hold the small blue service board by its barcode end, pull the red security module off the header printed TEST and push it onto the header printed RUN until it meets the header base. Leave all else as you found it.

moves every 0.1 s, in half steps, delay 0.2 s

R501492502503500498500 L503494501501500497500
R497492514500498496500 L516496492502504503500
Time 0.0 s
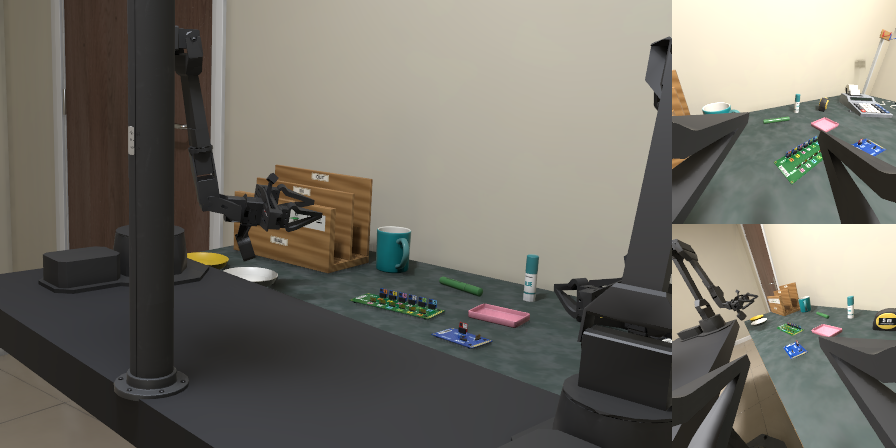C511 R591573541458508590591500542066 L495569645597508523520524405066

R487494533493496492500 L539500476502512511500
R478496556488494488500 L567502460504520521500
R469496573485492483500 L586504445504526526500
R465496582483490480500 L595508440504528530500
R463498586483490480500 L598512438503530531500
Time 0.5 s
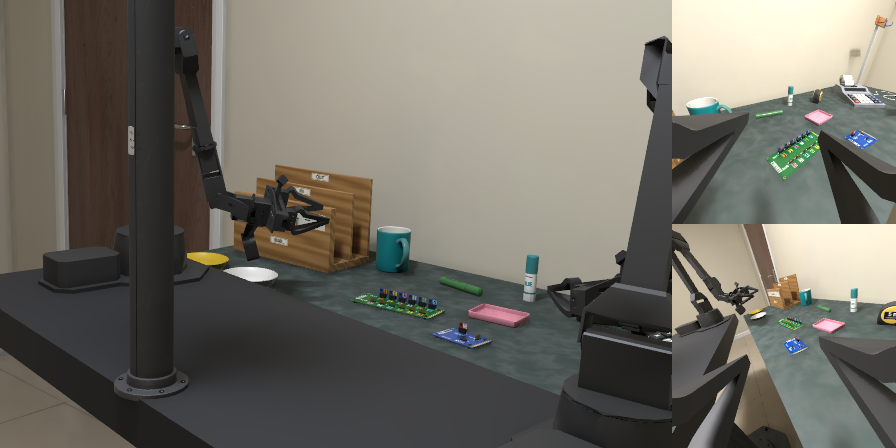C511 R588576546455517588589501545066 L502572640597519515509526404066

R462500588482490478500 L598514438504530533500
R462504588482490478500 L596518439504530533500
R462510588480490479500 L595528440505532535500
R464518587479490480500 L593530441505532535500
R465522589479488480500 L590532448505532532500
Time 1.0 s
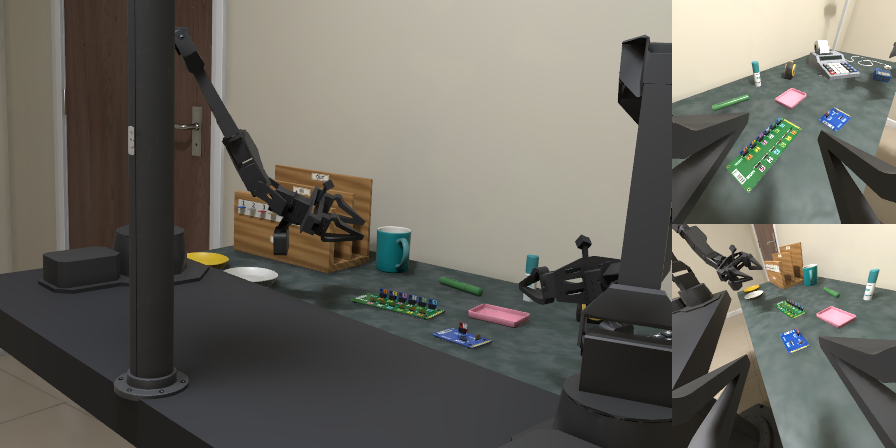C511 R581578561453533582586498551066 L518576629591540497486526405066

R464524587479488480500 L583530452507530531500
R466524586479488477500 L574528460508528525500
R466522584479488477500 L565524465509526523500
R469522580482486478500 L560524468510526520500
R468522575482486478500 L556522468509524518500
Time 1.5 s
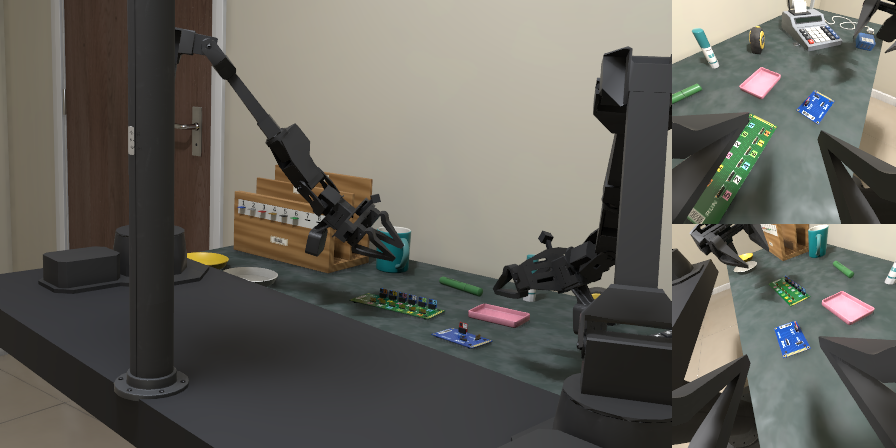C511 R574585577453553571582498557066 L533584618577561481463519409066

R471522571482486478500 L556524468509526518500
R472522569483488480500 L557526467509526518500
R473524568483486480500 L560532464508530521500
R474526565482486478500 L559540459508532525500
R477528558482486478500 L558544460508534528500
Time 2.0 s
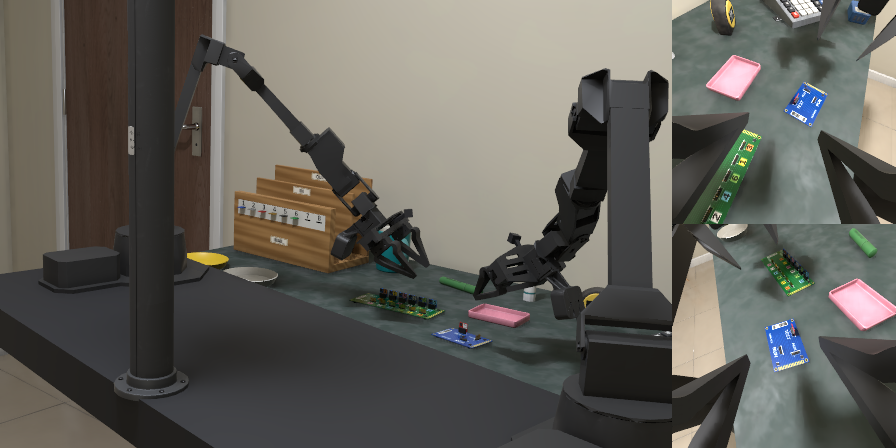C511 R568592590455569557578499562066 L542592612563573472448512415066

R480526552483486480500 L552544466508532528500
R484518540488488484500 L542536477506528522500
R490510530491490489500 L532526487505522516500
R496500521 L525512494
R498492515500496496500
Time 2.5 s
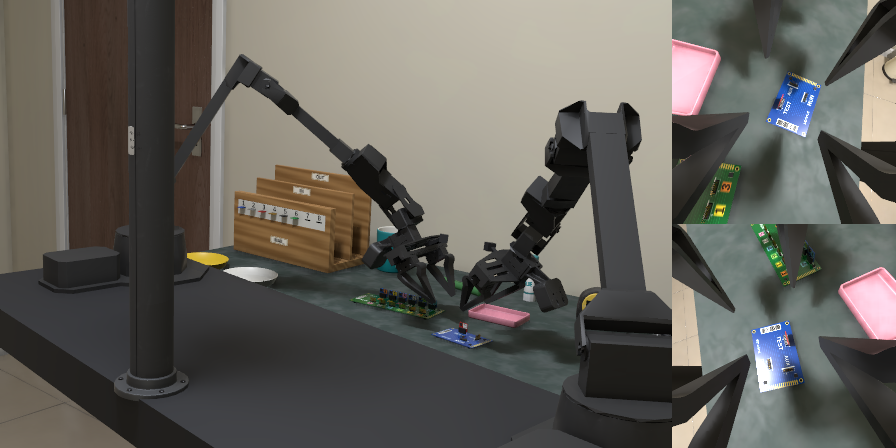C511 R564600599460581543573500568066 L551602605541584464432502427066

L513490499502502499500
hold
hold
R495484510504500500460 L513488494500502496500
R489492516507500503460 L516504483502506496500
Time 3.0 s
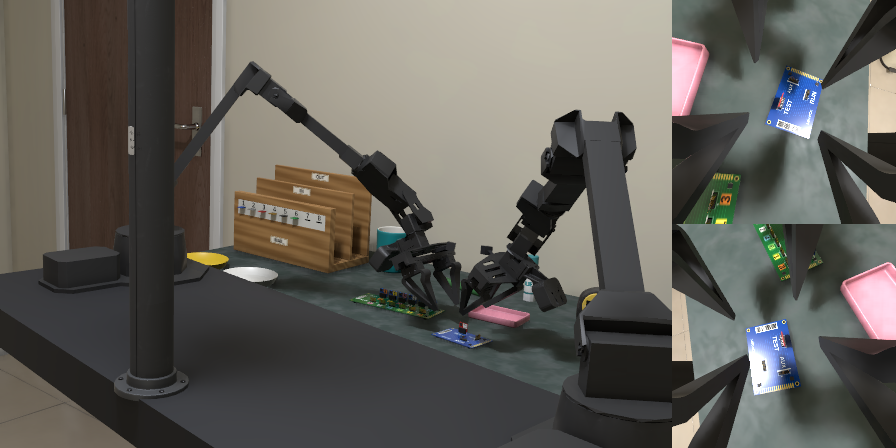C511 R564602600461583540572500569066 L552605605536586464429500430066

R481500523508502505467 L520522471504512495500
R479506527509502506500 L520534467507514496500
R479504527507502508500 L519534470508514493500
R484500524 L519528481506510494500
R489494521 L518518491
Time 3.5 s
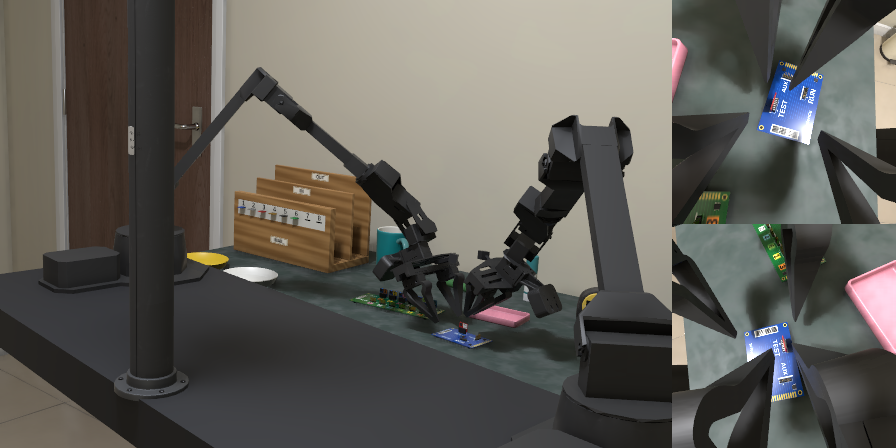C511 R563605601460582541573501569018 L553611602533587464425501434066

R493490516 L520506497
hold
hold
L515488498
R497482514 L512488497500500496479
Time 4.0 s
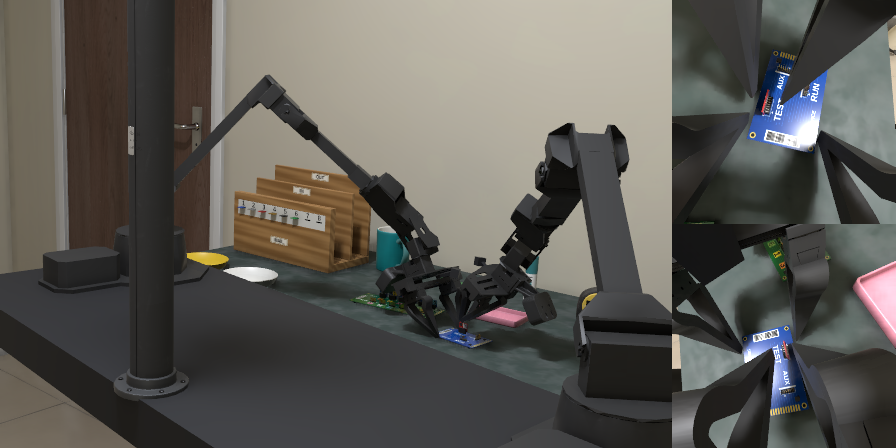C511 R561607602459581541573502568018 L553616600532588465423503436065

R495490515
R493500516 L513488499
R492506517
R492506517
R493498516
hold
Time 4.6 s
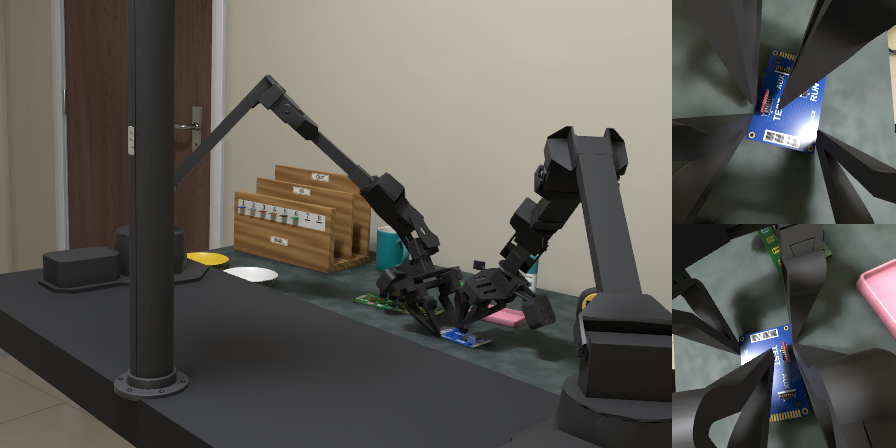C511 R561610603459581541573503568018 L553616600532588464423503437059

hold
hold
R497480514505502501482 L507498500501500497500
L499508503500502500500
L493518504502502503500
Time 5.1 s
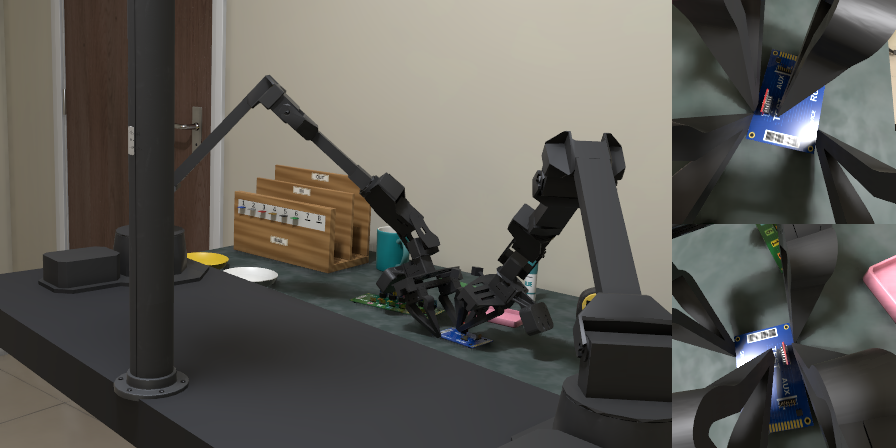C511 R560612603458581541573503568018 L553616600532588464423503437059

L486528504501502506500
L480538505502504508500
L475546506505504511500
L473548505
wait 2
R497456518510500501500
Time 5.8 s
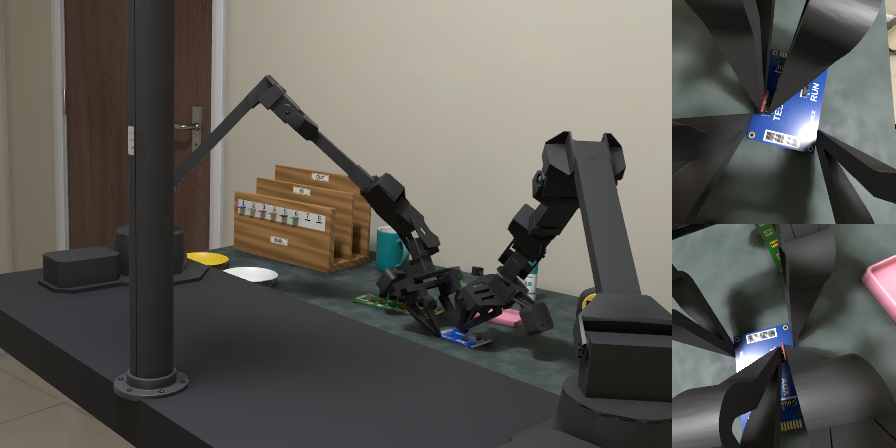C511 R561612603458581542573503568005 L553616600532588464423503437059

R500436523513502502500
R499426526
R500418528
R500416528
R500412531
R502412529515500502500
R500412528
R500418528513502502500
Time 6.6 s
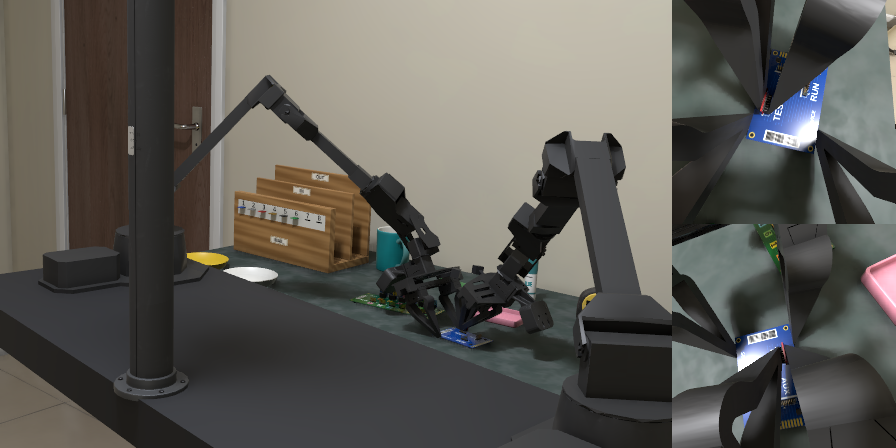C511 R561611603458581541573504568005 L553616600532588465423503437059

R500428523
R501436521510500501500
hold
hold
R502444499
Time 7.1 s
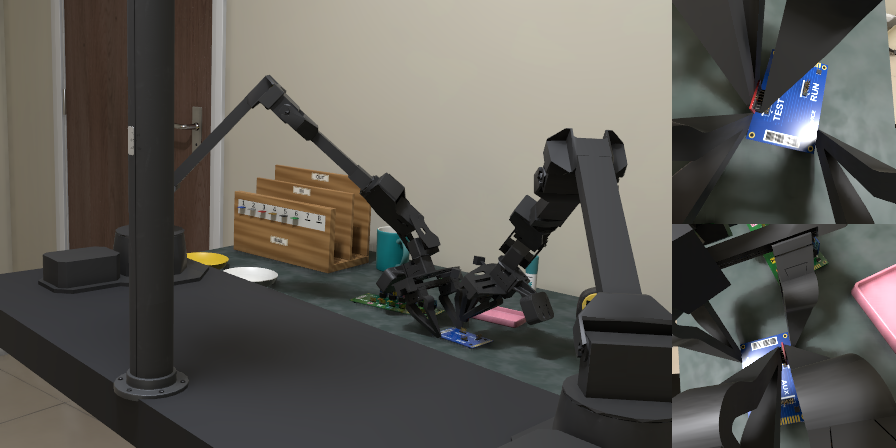C511 R561607604458580542574504567005 L553616600532588465423503437059

R502446480511500498500
R502448464
R502450461
R501454471
R501460483509502499500
R498478492506500499500
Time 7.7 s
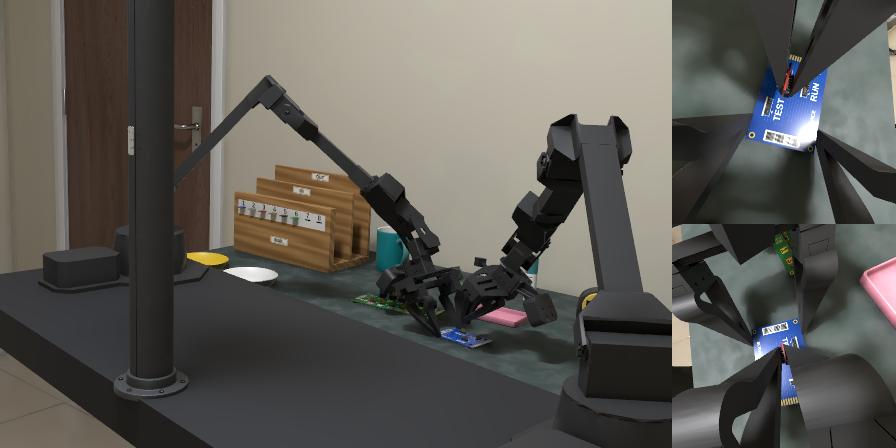C511 R561607598458581541573503568005 L553616600532588465423503437059

R495496496504500500500
R493496500504500500500
R492494502
hold
R496488505503500501500
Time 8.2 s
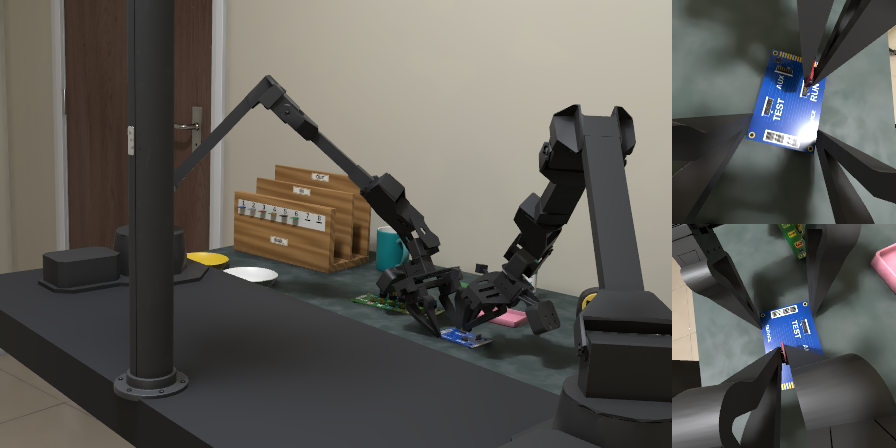C511 R560609593458581541573503568005 L553616600532588465423503437059

hold
hold
R497488507504498500500
R497490507
R497490507504496500500
hold
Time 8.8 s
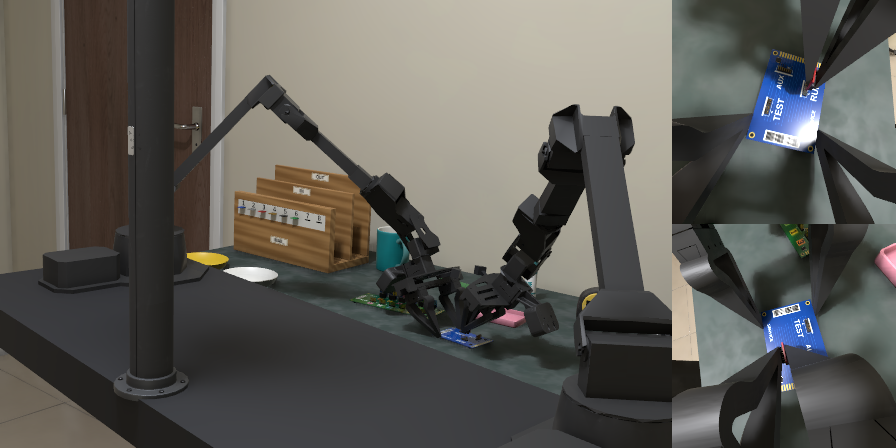C511 R560609593458581542573502569005 L553616600532588465423503437059

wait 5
R497488507
R498492508
R500496507
R500498507
hold
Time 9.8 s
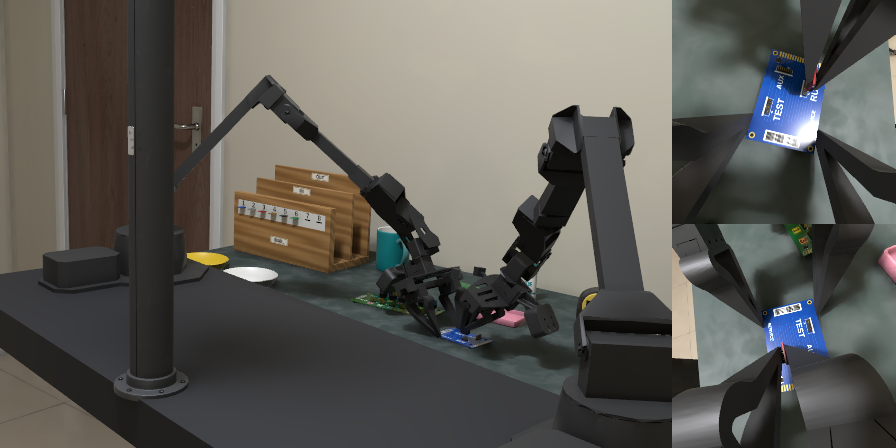C511 R560610593458581541572502569005 L553616600532588465423503437059

R501492509
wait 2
R500472512506500499500
R498454513509500499500
R497448514
R498442515
R502436522511504498500
R508436528511508498500
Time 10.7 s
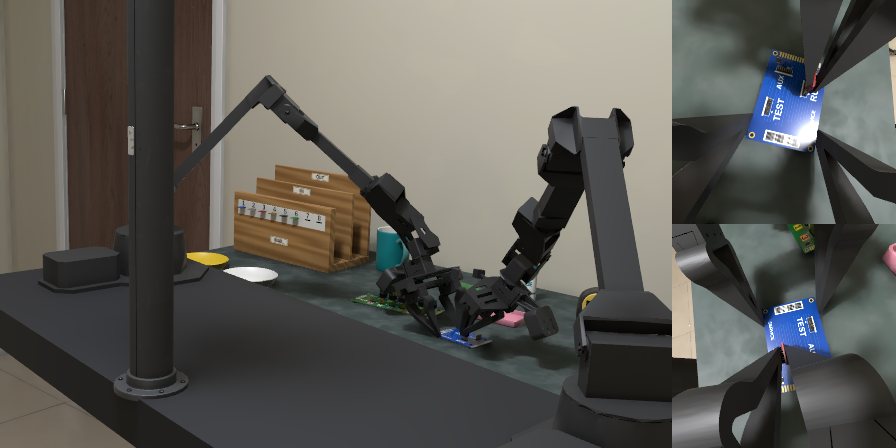C511 R560610593458581541572502570005 L553616600532588465423503437059

R502458522507506500500
R497480514504504500500
R494488509
R494492509504500500500
R494492506
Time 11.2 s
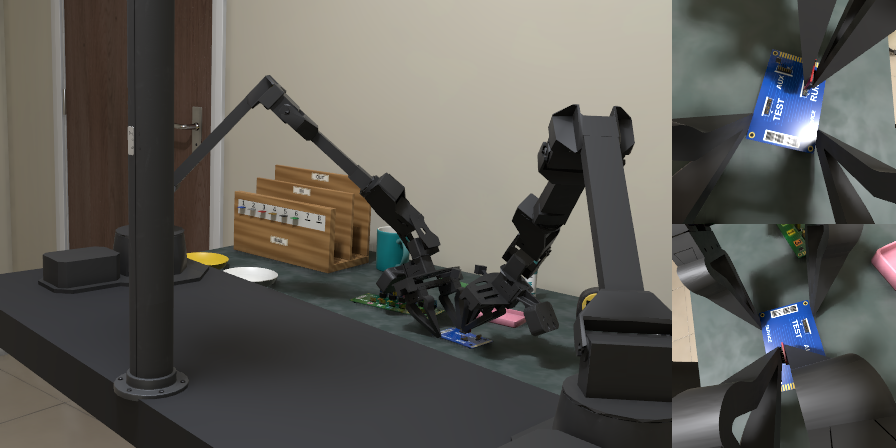C511 R560609594459581542574502567005 L553616600532588465423503437059

hold
hold
R499492503501502502500
R498496501499504503500
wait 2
R499492503
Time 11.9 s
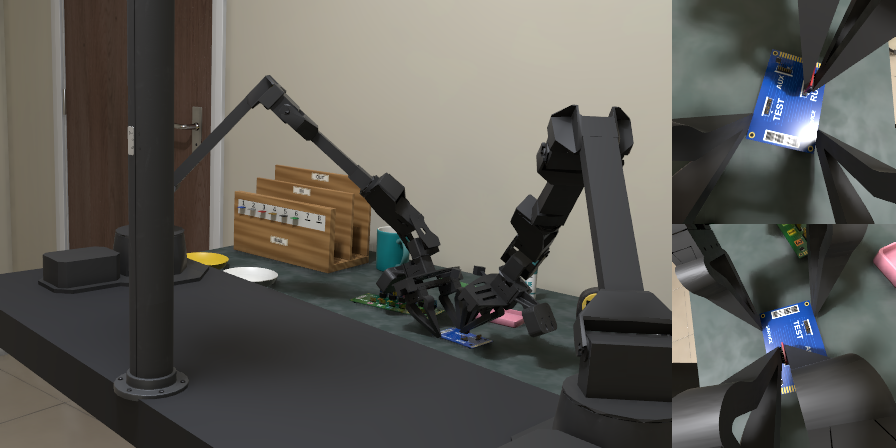C511 R560610594459581542574503567005 L553616600532588465423503437059

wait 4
R503488505504500500500
R507488508
R507486508506498499500
R507486508504500500500
hold
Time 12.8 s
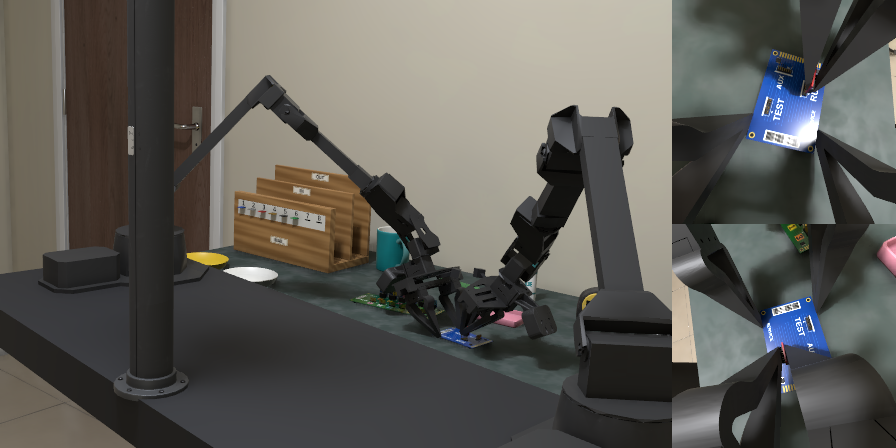C511 R560610593459581541574503567005 L553616600532588465423503437059

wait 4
R501484509
R499482510503504501500
hold
hold
R497480511
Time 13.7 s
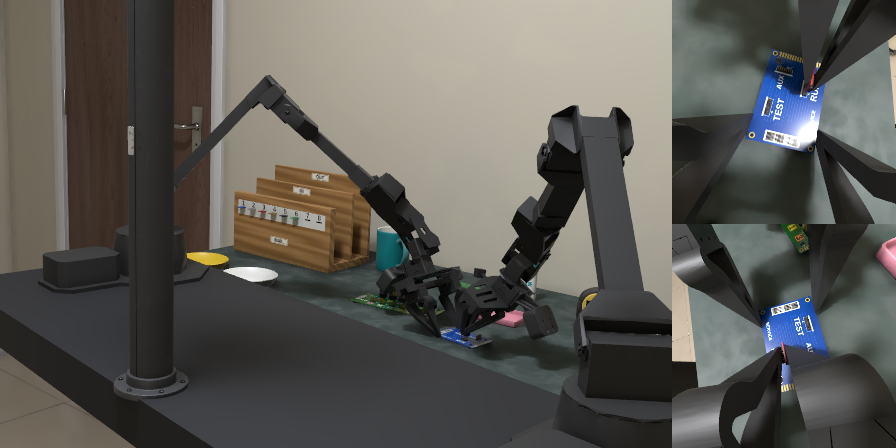C511 R560610593459581542574503567005 L553616600532588465423503437059

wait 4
R496478512507498500500
R496478512509496499500
hold
hold
R497480511504500500500
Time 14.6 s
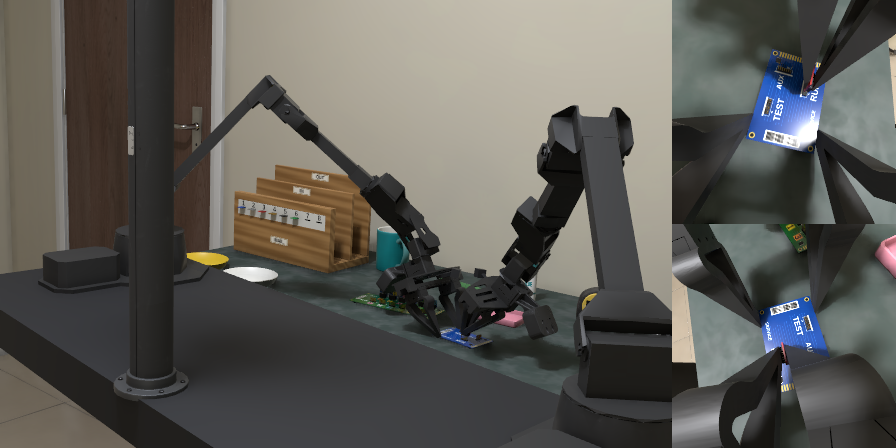C511 R560610593459581542574503567005 L553616600532588465423503437059

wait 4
R496482512
R496484512
R496486512
R496488512
hold
hold
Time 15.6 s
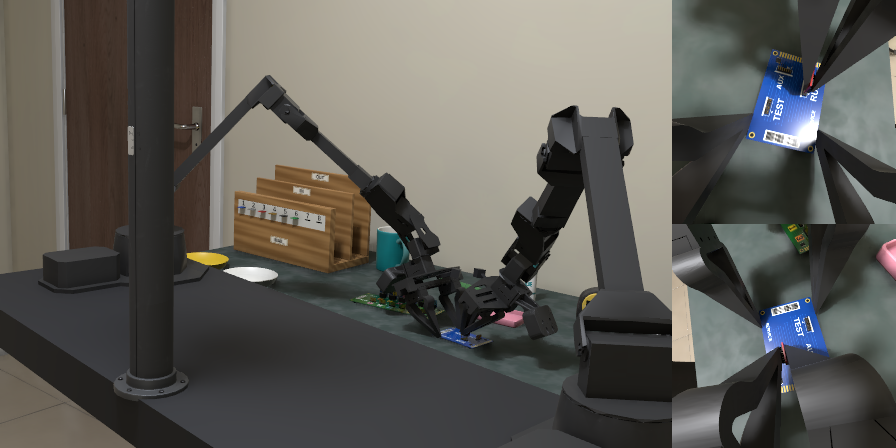C511 R560610593459581542574502567005 L553616600532588465423503437059

hold
R499498505502500499500 L477542505503504510500
R502510499500500500500 L482534504502504508500
R501522495497500499500 L486528504501502506500
R503532489496498498500 L490520503502502503500
R504542484493498497500 L495514503
R504548479491498496500 L498508501501502502500
R503552475488498496500 L498506501
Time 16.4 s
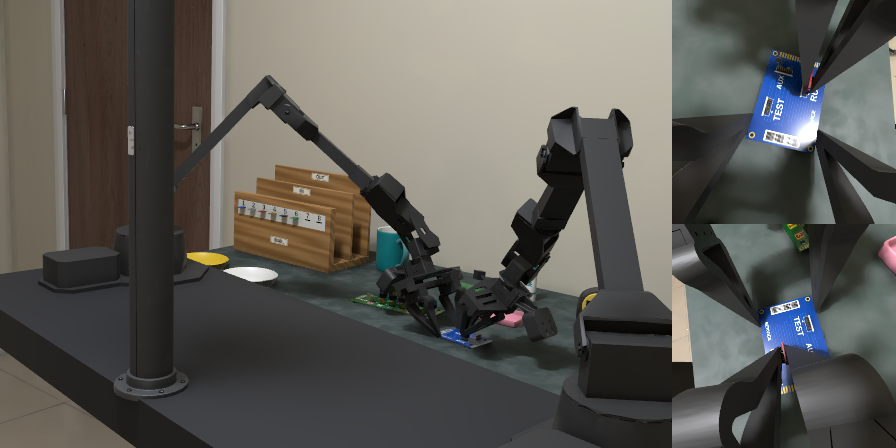C511 R560612593459581542574502567005 L553616600532588465423503437059

R504552472
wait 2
R502526485493498497500
R502498499501498497500
R500470512506500499500
R500446523512502500500
R499442526
R499440526
hold
R500440528514500501500
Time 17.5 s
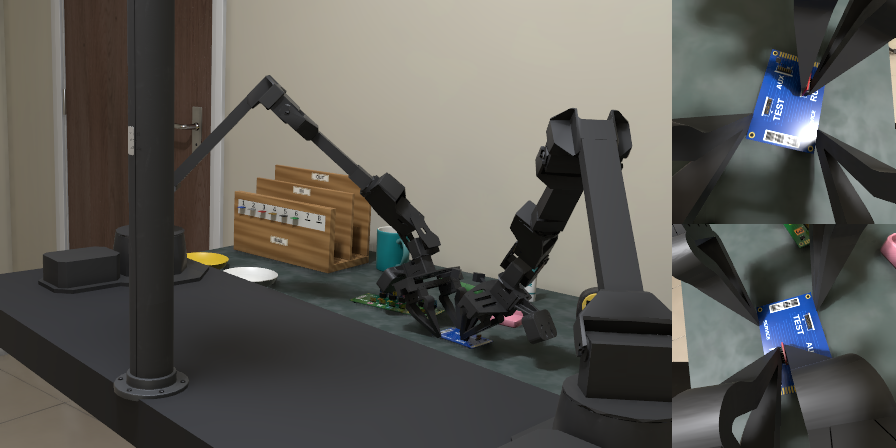C511 R560612593460581542574502567005 L553616600532588465422503437059

hold
hold
R500442528514502501519 L501506502500500500510
hold
hold
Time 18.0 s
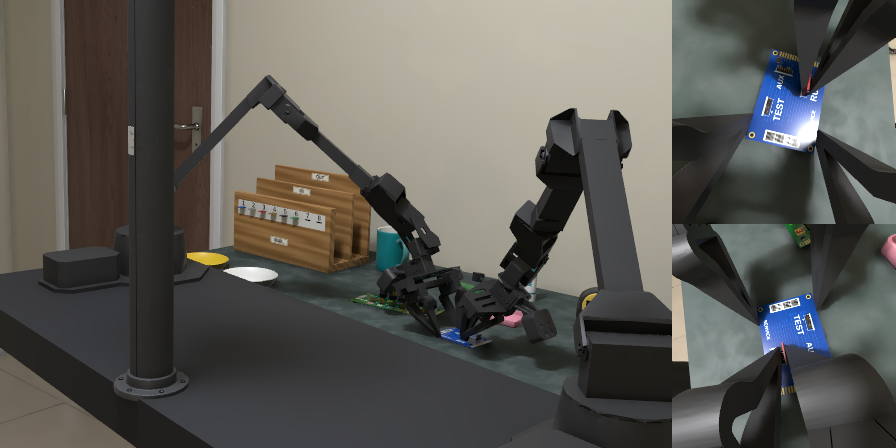C511 R560612593460582542574502567005 L553616600532588465422503437059

hold
R502444522512500500500 L501500502
R503440517509500499500 L507474503501500497500
R505434509506500499500 L509442506500500493500
R514412496 L502412515
R527392483 L493386527
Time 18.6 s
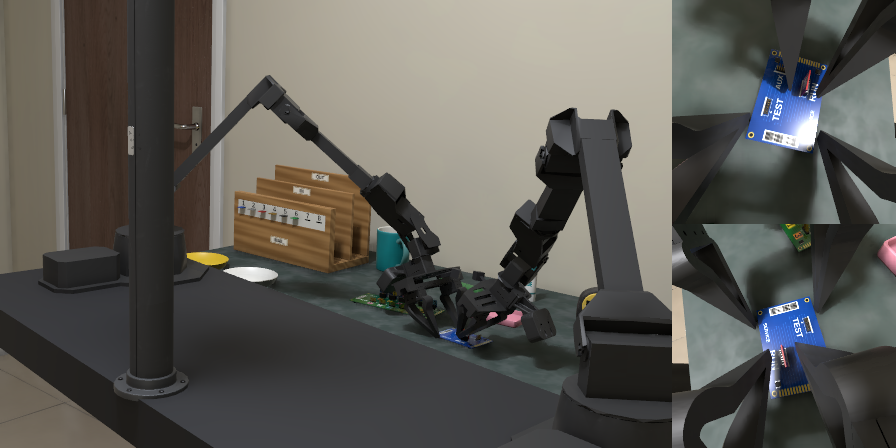C511 R560612594460581543574502567024 L553616600532588464422503437065

R545374466 L480370540
R558370453 L467374550
R560380452 L465388550500500493500
R550400458 L469404542
R531426474 L482428528
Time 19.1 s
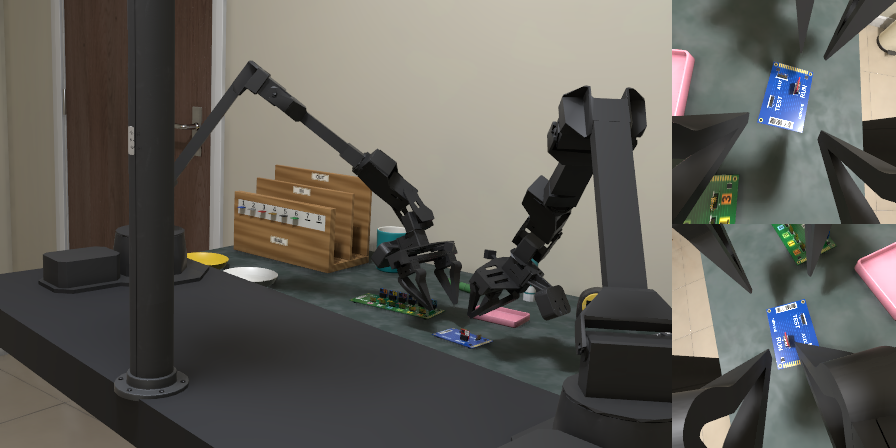C511 R564599588460582542574502567024 L549603605532588464422503437066

R516446488
hold
hold
hold
hold
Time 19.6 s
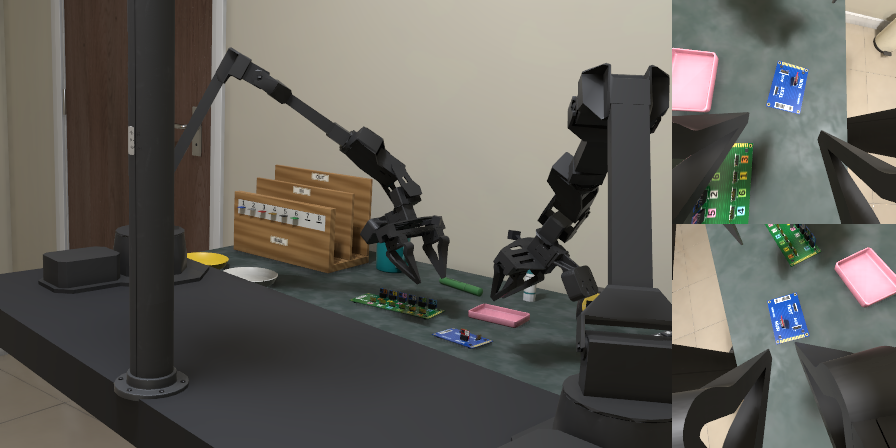C511 R571591582460581542575502567024 L545594610532588464422503437066

hold
hold
hold
hold
hold
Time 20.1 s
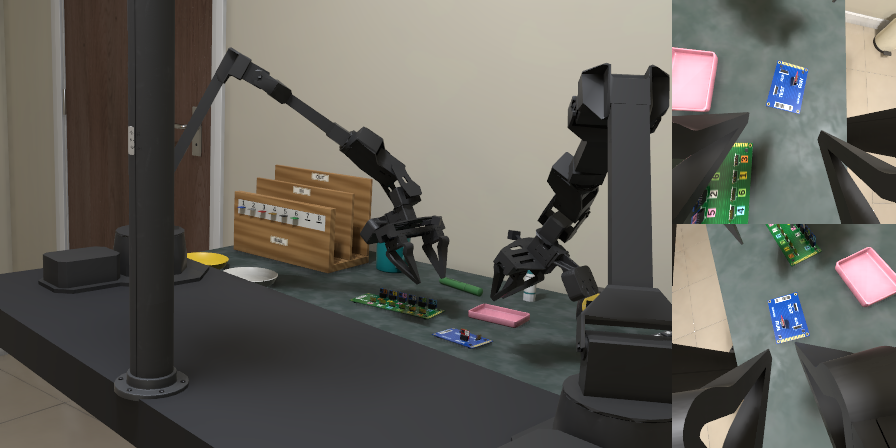C511 R571591582460581542574502567024 L545594610532588464422503437066

hold
hold
hold
hold
hold
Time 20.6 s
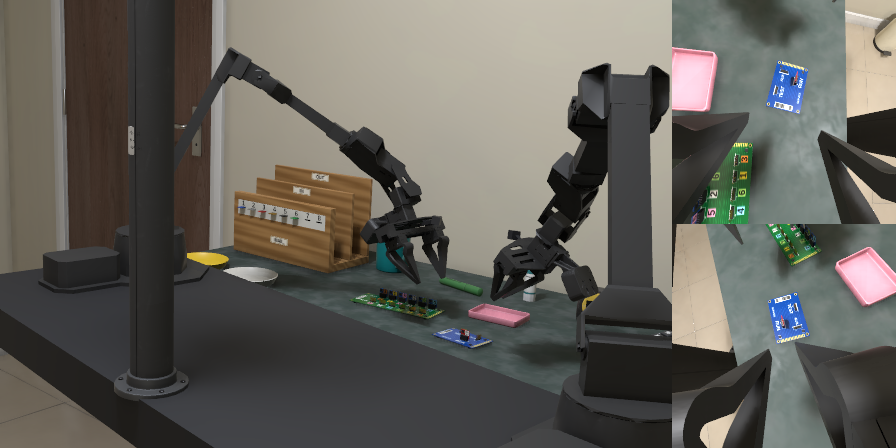C511 R571591582460581542574502567024 L545594610532588464422503437066

done
